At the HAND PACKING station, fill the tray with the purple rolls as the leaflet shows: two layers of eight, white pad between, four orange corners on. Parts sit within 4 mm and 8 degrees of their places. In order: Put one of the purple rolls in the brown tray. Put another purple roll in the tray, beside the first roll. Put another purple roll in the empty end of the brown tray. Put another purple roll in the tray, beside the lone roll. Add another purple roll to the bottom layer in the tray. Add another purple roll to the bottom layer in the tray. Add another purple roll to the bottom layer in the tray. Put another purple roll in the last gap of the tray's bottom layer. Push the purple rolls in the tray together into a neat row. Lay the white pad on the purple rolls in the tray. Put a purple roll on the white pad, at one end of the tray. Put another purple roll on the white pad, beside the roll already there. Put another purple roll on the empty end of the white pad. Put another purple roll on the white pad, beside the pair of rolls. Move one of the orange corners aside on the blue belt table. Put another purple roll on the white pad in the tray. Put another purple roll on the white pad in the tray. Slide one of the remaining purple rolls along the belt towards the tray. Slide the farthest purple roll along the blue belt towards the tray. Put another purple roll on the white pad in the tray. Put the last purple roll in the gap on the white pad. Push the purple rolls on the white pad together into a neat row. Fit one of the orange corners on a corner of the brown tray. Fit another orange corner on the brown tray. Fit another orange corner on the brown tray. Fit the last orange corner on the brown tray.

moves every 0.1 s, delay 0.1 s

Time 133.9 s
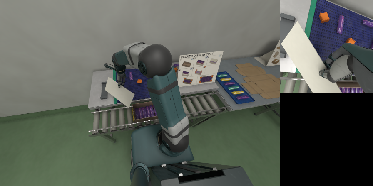C556 R459644368479580444526560576000t516539624i520553625m504549624e507542311 E493556

R554496476499475499500
R554496476499476499500
R554495475499477500500
R554495475500478500500
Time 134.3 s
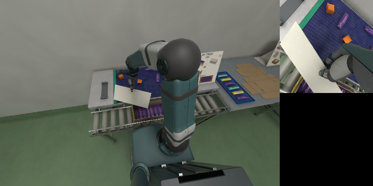C556 R484642357501580440498560580000t516539624i521552625m504549625e519534301 E493556

R554496475499479500500
R554496476499480499500
R551496477499481500500
R541500482499486500500
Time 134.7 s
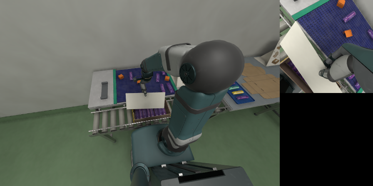C556 R508640346520580444474559576000t516539624i521552625m504549625e529528288 E493556

R524508490499492500500
R510511497
R503506499499499500500t499511496m501495498
R500501500
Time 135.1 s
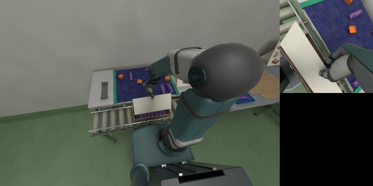C556 R518643341526580446466560572000t516539624i521552625m504549625e532527283 E493556

hold
hold
hold
R499510503500498500500
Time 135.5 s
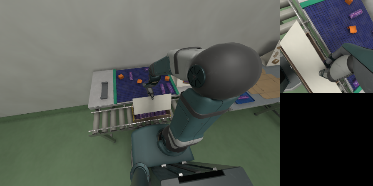C556 R518643341526580446466560572000t516539624i521552625m505549625e532527284 E493556

R497521504500496500500
R498527503
R500529500
R501529498
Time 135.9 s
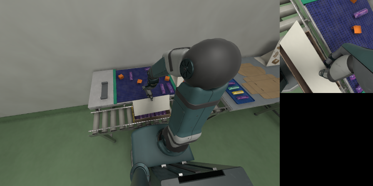C556 R517652343528579446463561570000t516539624i521552625m505549625e530529291 E493556

R501530497
R500529497
R500526498
R500520502
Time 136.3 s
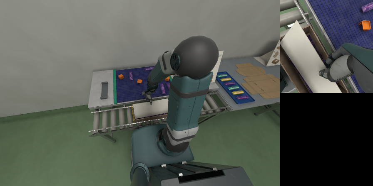C556 R517665342528579446463561571000t516539624i521552625m505549625e528533301 E493556

R500515505
R499512508
R498509508
R499505505
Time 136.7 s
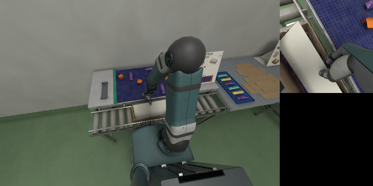C556 R517672344528580446463561571000t516539624i521552625m505549625e526536309 E493556

hold
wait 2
Rt499505498i500497499m500497498
Rt500499500i500499500m500499500
Rt500498500i500502500m500502500
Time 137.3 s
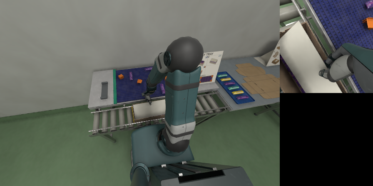C556 R517673345528580446463560571000t516538624i521553625m505549625e526537311 E493556

Rt500496500i500504500m500504500
Rt500494500i500508500m500510501
Rt499494500m500511500
Rt499498500m500508500
hold
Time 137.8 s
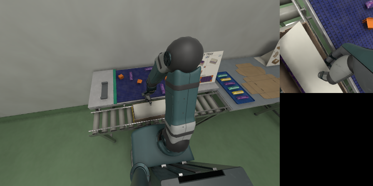C556 R517673345528580446463560571012t516532624i521560625m505558626e526537311 E493556

R500499500m499501500
R501498499500501500500
R502498499
R503497498500501500500
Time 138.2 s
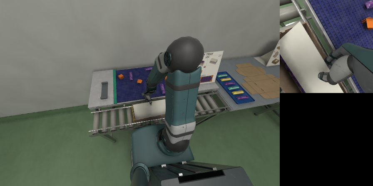C556 R517672345527580446464560571014t515532624i521561625m504561625e526537310 E493556

R503497498
R502497498
R501496503500501500500
R499492511
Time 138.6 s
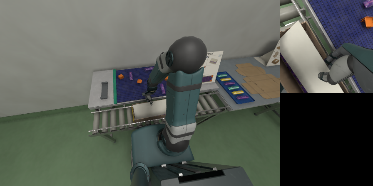C556 R518671344527580446464560571014t515532624i521561625m504561625e527536309 E493556

R497489518
R496489521
R497492517
hold
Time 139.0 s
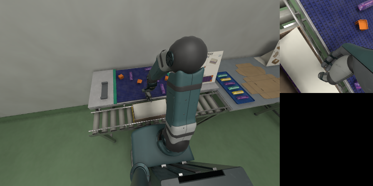C556 R517667351526580446465560572014t515532624i521561625m504561625e527536309 E493556

hold
hold
R506499512506502501500t500487500i500513500m500513500
R513498527513504502500t500482500i500518500m500515500
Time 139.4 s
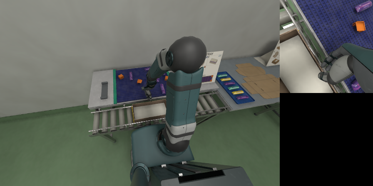C556 R517666353526580446465560572014t515532624i521561625m504561625e527536309 E493556

R520498540520506503500m500516500
R525498549525507503500
R528497554528507502500
R529497556529506501500
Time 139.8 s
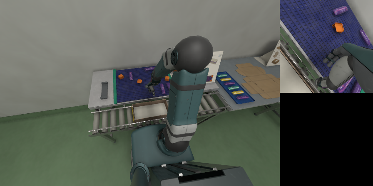C556 R524666370519593467470537588048t515515624i521579625m504578625e531536309 E493556

R528498556529505500500
R528499555529505499500
R528500555529504498500
R528500555529504497500
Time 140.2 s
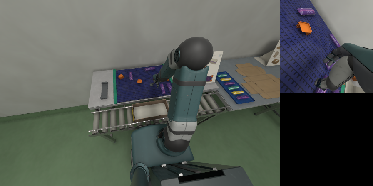C556 R536665395518598507478497598050t515514624i521579625m504580625e535540316 E493556

R527500555528503497500
R525502550526503496500
R517508534519502497500
R509512518511501498500
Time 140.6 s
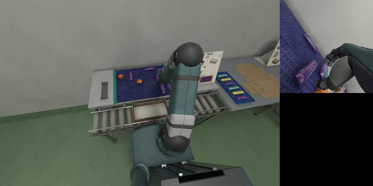C556 R547665420523587543482460590050t515514624i521579625m504580625e540552330 E493556

R504508507
R502503502502500499500
hold
R500500500501500500500
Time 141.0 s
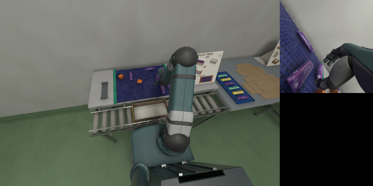C556 R550668425526582551482452586050t515514624i521579625m504580625e541558335 E493556

hold
hold
R499511499
R497521498
